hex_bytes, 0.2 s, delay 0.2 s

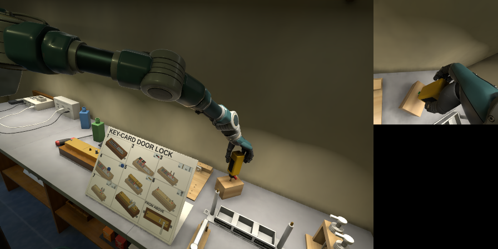R 268 447 653, 1 100 -2, 93 0 38, 57, tips 15 9 125, 21 81 125, 4 80 125, -12 81 121, -28 81 109. Base. Camera 637, 5 42 90, 99 -11 0

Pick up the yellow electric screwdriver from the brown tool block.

8008008008008008008BB80081F8008007D78008007D68008007D78007FF7CC800800800800
